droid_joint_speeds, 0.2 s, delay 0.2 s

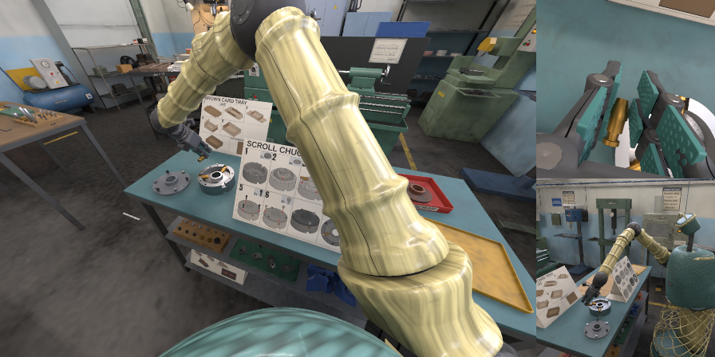R joints 132 -5 31 82 -64 -59 -71, 893 -2 122, 38 -40 -83, -74 -68 -1, 19. Torso joints 556. Base. Head -20 40. Camera 131 -29 554, 72 -27 -64, -35 -94 0

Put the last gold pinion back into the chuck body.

[0.25, 0.58, 0.08, 0.83, -0.61, 0.75, -0.91, 0.90, 0.000, 0.000, 0.000, 0.00, 0.00, 0.00]
